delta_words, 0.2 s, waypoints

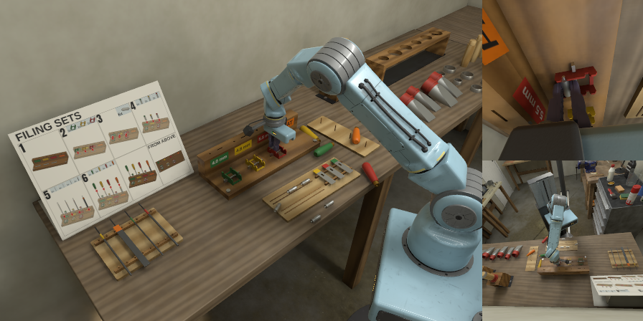R 96 775 1027, 0 100 0, 64 0 -77, 11. Camera 819, -1 63 77, 100 1 0

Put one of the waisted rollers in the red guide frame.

R right 0 tipright 1 open 10
